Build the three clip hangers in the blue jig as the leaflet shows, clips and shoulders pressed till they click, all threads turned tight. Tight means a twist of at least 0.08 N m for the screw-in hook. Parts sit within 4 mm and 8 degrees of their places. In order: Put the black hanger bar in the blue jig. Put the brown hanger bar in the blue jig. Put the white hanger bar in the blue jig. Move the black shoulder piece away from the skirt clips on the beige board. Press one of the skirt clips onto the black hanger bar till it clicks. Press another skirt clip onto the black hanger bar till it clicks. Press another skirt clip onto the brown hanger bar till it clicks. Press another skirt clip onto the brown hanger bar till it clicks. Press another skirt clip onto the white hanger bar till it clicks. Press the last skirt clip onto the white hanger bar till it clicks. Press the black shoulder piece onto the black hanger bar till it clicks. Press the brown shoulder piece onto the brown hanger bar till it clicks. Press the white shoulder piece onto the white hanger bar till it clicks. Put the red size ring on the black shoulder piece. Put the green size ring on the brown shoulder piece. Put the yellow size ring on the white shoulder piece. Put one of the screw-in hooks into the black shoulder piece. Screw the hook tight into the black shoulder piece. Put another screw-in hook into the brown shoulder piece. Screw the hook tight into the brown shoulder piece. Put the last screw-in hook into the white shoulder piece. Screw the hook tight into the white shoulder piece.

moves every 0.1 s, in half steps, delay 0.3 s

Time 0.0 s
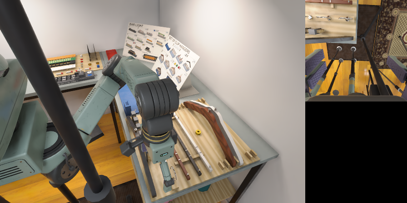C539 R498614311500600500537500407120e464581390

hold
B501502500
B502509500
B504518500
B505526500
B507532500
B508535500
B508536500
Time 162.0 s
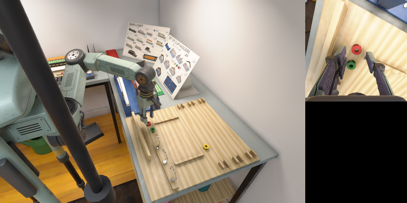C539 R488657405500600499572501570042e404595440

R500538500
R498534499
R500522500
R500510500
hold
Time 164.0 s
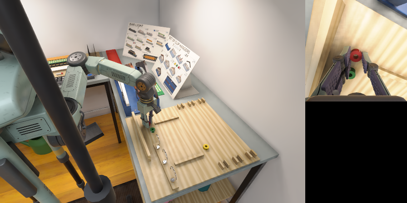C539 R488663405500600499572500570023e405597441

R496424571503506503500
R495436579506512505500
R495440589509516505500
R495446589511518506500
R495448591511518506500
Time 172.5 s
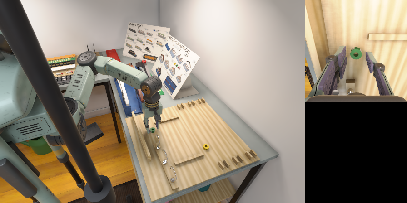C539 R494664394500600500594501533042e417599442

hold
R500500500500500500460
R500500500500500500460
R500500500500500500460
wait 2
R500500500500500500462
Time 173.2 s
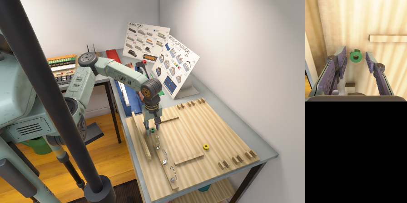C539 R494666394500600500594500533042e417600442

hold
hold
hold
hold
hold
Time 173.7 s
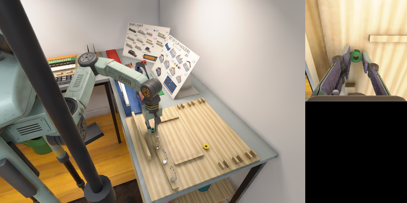C539 R494666394500600500594500533024e417600442

hold
hold
hold
R496476507
R492454519
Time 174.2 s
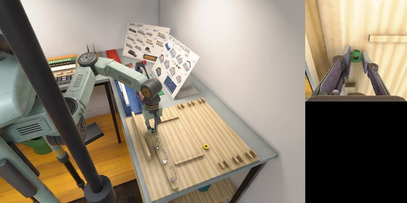C539 R494666394500600500594500533023e417600442

R486444543
R480442566
R472442578504500501500
R471448580510500503500
R472452581512500505500
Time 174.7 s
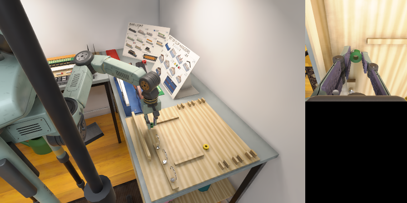C539 R491656400500600500594500533023e409597441

R472452581509500505500
R470450584509500505500
R471454582510500503500
R471454585510500503500
R471456582507500504500
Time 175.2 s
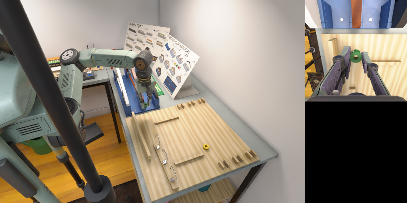C539 R483642423497600506594500533023e397592438

R473454584509500502500
R473454584509500502500
R470454584510500503500
R470458584510500503500
R470456587510500503500
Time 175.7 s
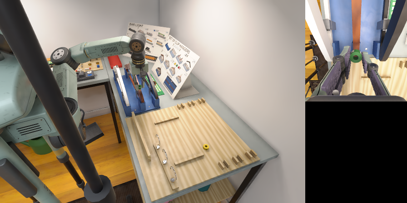C539 R475629446495599514595500533023e390589435

R471456585512500505500
R473460584510500503500e507494501
R472466581506498502500
R478480565
R485492547
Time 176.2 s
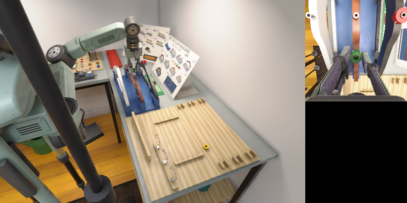C539 R467616470492597522595500533023e390586434

R493498525
hold
hold
hold
R503506500
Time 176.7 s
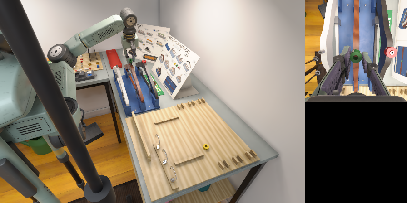C539 R462612483491597524594500533023e391586434

R503512500
R503512500
R500508500
R499506502
R498502506
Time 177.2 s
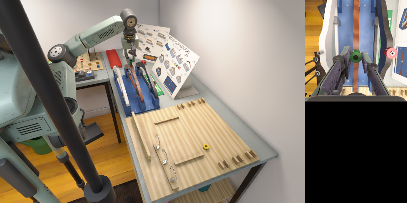C539 R463614483491597524594500533023e391587434

R498502506
R499502504498500499500
R499504504487500494500
R499508504474500491500
R500514503469500490500e512514507
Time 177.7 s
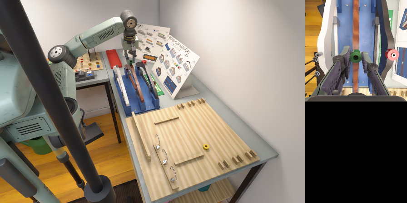C539 R463615483491597524594500533023e390587435

R499518502472500490500e509506505
R499510502482500493500e504500501
hold
hold
R501500498500500500519
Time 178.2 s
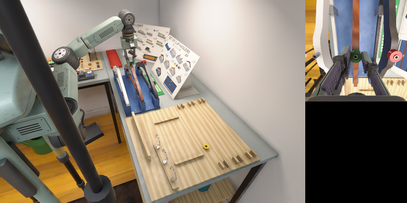C539 R462618484500600500594500533023e393590436

hold
R500500500
hold
hold
hold
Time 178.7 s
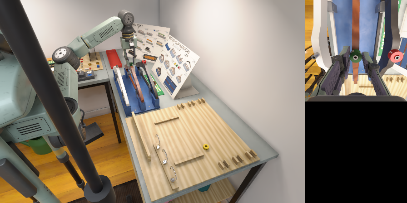C539 R462618484500600499594500533033e393590436

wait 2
R504478495
R513458485
R533468457
R553492432
R563510423500496500500
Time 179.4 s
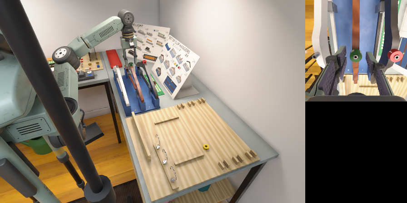C539 R463615484500600499594500533042e395588436

R564516418500492500500
R564522418500490500500
R562524421498488499500
R562526421498488499500
R561528423500488500500e533492501
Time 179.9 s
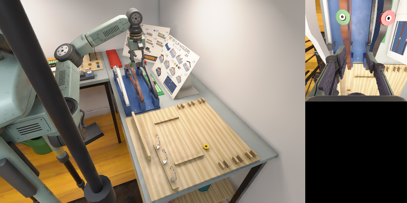C539 R478615464500600500593500537042e399586436

R562530421498490499500e538490500
R562530421498490499500
R562530421498490499500
R562530421498492499500
R562532421500492500500
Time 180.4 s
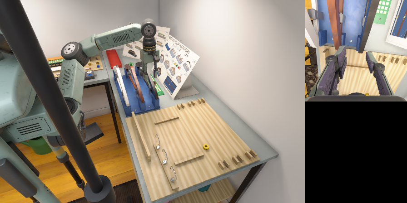C539 R495622442500600500588500547042e409584437

R562532421500492500500e568514502
R562532421498492499500e573530506
R562532424498492499500e571522499
R559530424500492500500
R562532421500490500500
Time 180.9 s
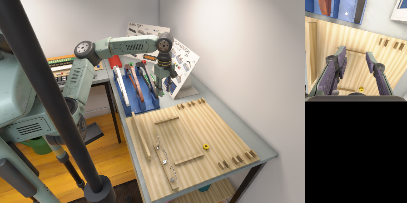C539 R512631421499600500584500554042e427587437

R561532423500490497500
R561532423500490497500
R562532421500488500500
R562534421500488500500e584536473
R561536423500488497500e580542472
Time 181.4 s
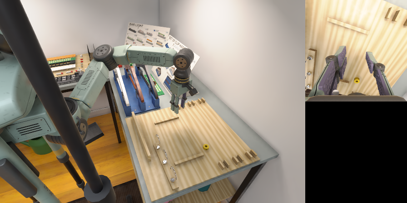C539 R529640399500600500579500562042e448588432

R561536426500490497500e572528463
R559534424
R557536428500498500500
R547536443
R532530461
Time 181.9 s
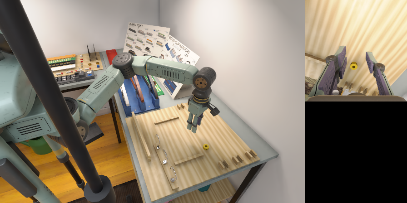C539 R546650378500600500572500569042e470595421

R515516481
R504506495
hold
hold
hold
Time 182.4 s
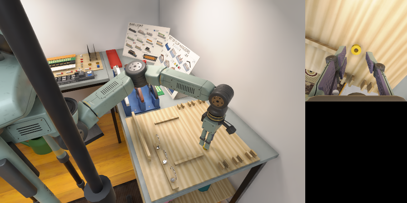C539 R555657366499600500572500570042e479599414

hold
R500516500
R500532500
R500538500
R498532499
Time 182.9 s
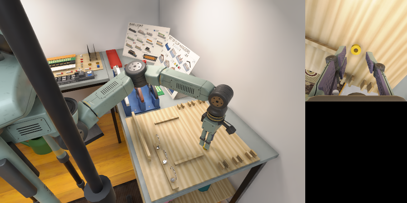C539 R555658367500600500572500570042e479599414

R498522499
R499512502
hold
hold
R501498498500500500460
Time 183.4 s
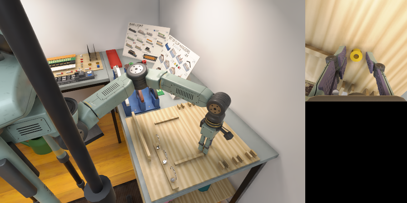C539 R555666366500600500572500570042e479603415

R501500498500500500460
R500500500500500500460
hold
hold
hold
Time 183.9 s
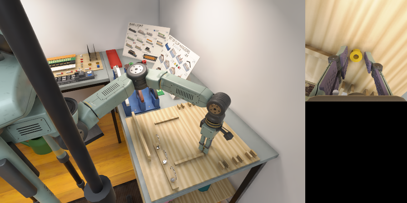C539 R555666366500600500572500570028e479603415

hold
hold
hold
hold
R490478510
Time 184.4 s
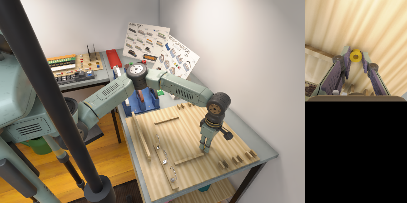C539 R555666367500600500572500570023e479603415

R478456521
R459448541
R439452559
R429458568502504501500
R426462571505508504500
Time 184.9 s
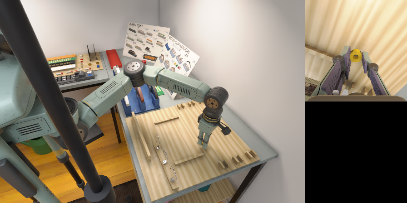C539 R550658371500600500572500570023e473598419

R427462570506512505500
R429464571506512505500
R426466574505512507500
R424466574505512507500
R426466571506510505500
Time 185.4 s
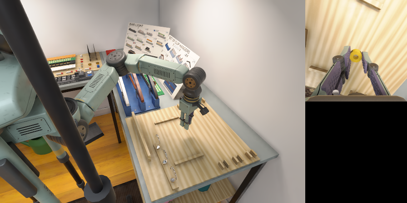C539 R528646393499600505577498563023e452592431

R429466571506508505500
R425466573506508505500
R425468573505510504500
R428470573505510504500
R426468574505508504500
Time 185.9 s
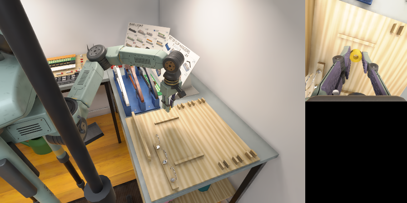C539 R510637410496599509582498557023e429588437

R425468573505508504500
R426468571505508504500
R425468573505508504500
R428468573506508505500
R426468574506510505500e431486480
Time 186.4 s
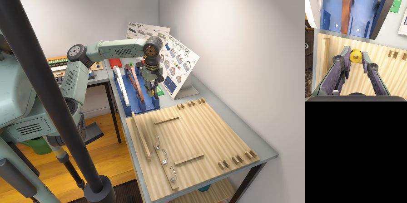C539 R489629430495599514587498549023e406588438

R426470571506510505500e430474471
R425470573506510505500e435484472
R425470573506512505500
R426470574506512505500
R428472573507512504500
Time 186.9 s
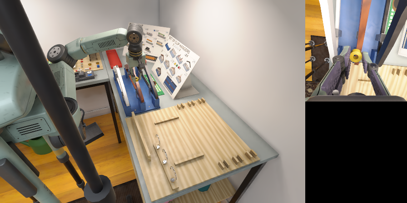C539 R469620450493598519591499541023e387586433

R426474571506508502500e457500480
R429476568e463488475
R442486558
R459498541502500501500
R477502522
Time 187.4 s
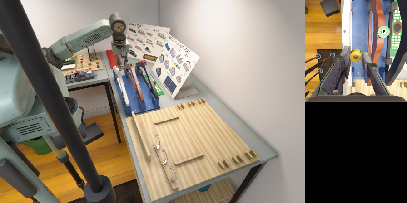C539 R448612470492597524594500533023e374586427

hold
hold
hold
R503508500499500502500
R504512498
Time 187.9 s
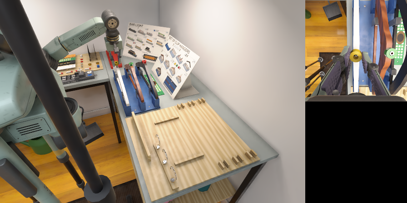C539 R442612476492597524594500533023e371587426

R503512500
R500508500
R499504502
R499502504
R499502504
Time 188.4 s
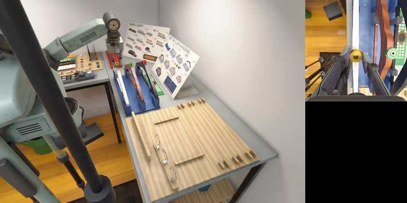C539 R443614476491597524594501533023e372588426

R499502504497500500500
R499504504487500497500
R499508504475500493500e511500506
R499514504469500487500e510494503
R499516502470498489500
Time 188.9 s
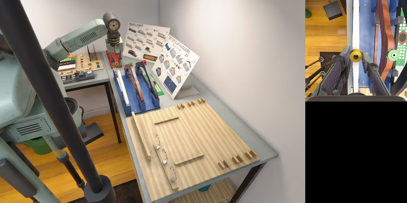C539 R443615476492598520594501533023e372589427

R500510500482500493500
R500504500
hold
hold
hold
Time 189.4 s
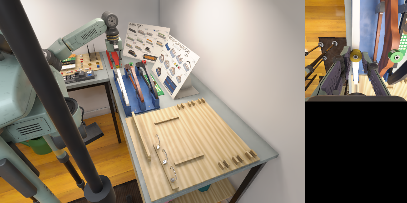C539 R442618477499600500594501533023e374589429

R500500500500500500519
hold
hold
hold
hold
hold
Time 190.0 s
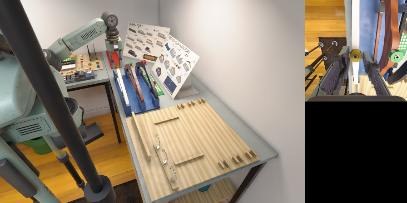C539 R442618477499600500595501533035e374590429

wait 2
R504482493500500500494
R511464480
R527472452
R539494424
R545508410e497504500
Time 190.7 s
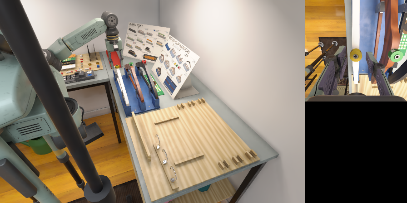C539 R443615476499600500594501533040e375588428

R544512412
R544514412
R545516410
R546518409
R547520412498498499500e523504513
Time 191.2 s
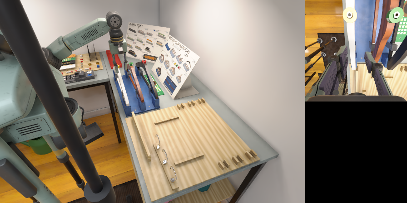C539 R454615455499600501594501533036e375586427

R547520412e527502514
R547520412e534502518
R546520409e539500519
R545520410e548504521
R545522410
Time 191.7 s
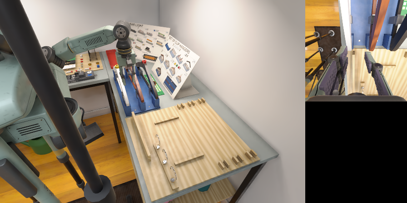C539 R466620431499600501594501534036e382586430

R544522415e563504521
R544520415e575512525
R545522413e573498516
R547524412e571478501
R545522410498500499500e583490503
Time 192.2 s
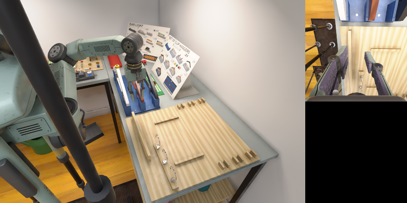C539 R478625406499600501594501534036e398586436

R547522412e596506506
R544526415e603518504
R543526416e603518497
R542528418e603520491
R534526437e584528492
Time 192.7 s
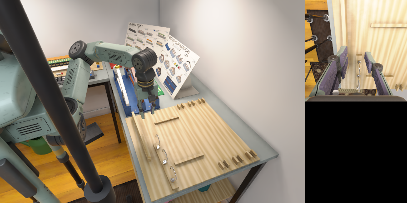C539 R491632382499600500594501534036e423585436

R521524458e555522493
R511514480e524510496
R504504493
hold
hold
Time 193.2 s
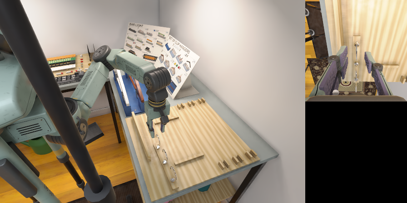C539 R499639365499600500594501534036e443589434

hold
hold
R500520500
R500542500
R500554500
R499558502
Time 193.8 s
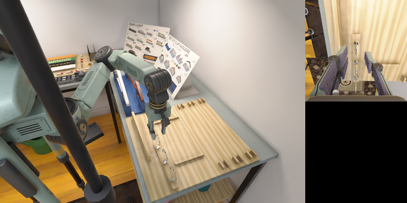C539 R500639365500600500594500534036e443590434

R499560502498502499500
R500558500
R500550500
R500542500
R500526500
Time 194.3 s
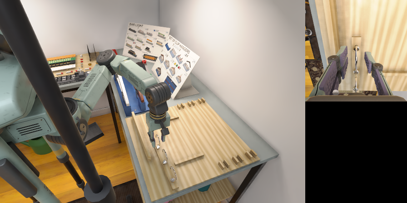C539 R499655365500600499594500533036e444597436

R500510500
R500502500
hold
R500500500500500500464
hold
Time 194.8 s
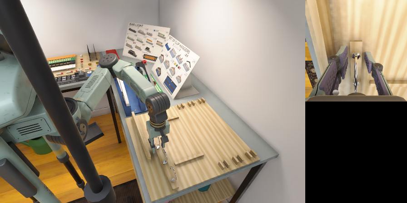C539 R500663365500600499594500533036e445600437

hold
hold
hold
hold
hold
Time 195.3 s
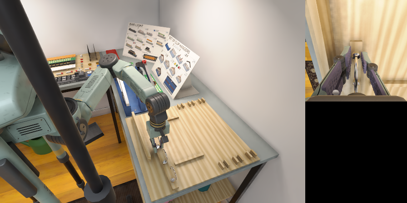C539 R500663365500600499594500533017e445600437

hold
hold
hold
hold
hold
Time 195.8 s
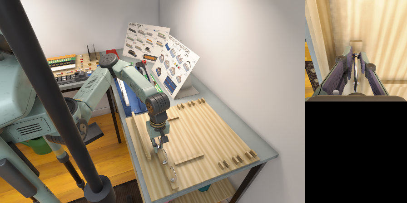C539 R500663365500600499594500533016e445600437

R499476507
R498452519
R492444551
R489446579
R486452592
